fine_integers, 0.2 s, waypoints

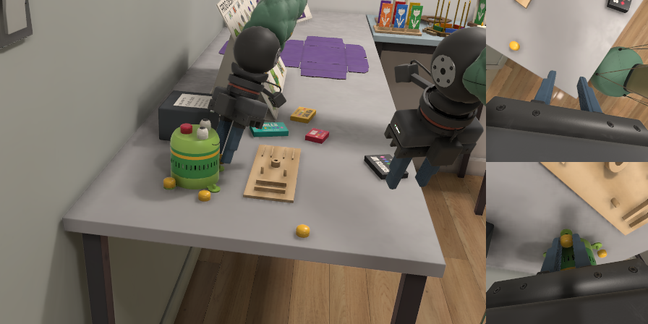R 848 -53 31, 29 24 -93, -64 77 0, 20. L 577 192 118, 6 -37 -93, -98 -18 1, 38. Camera 863 858 474, -6 -89 -45, -100 4 4
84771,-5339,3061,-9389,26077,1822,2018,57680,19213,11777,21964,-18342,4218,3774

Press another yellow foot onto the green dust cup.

85031,-5082,2830,-9376,26068,1824,0,57690,19217,11764,21967,-18351,4212,3774
